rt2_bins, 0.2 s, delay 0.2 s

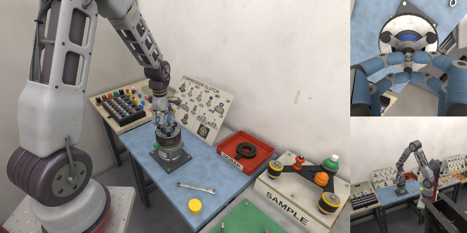R 660 -186 207, 1 0 -100, -97 26 -1, 10, tips 18 -13 130, 18 13 130, -18 7 130, -18 -7 129. Base. Camera -16 -313 709, 82 9 -56, 7 -100 -6

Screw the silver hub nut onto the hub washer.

0 128 128 128 128 128 128 207 128 128 128 128 129 128 128 131 129 128 124 129 128 128 128
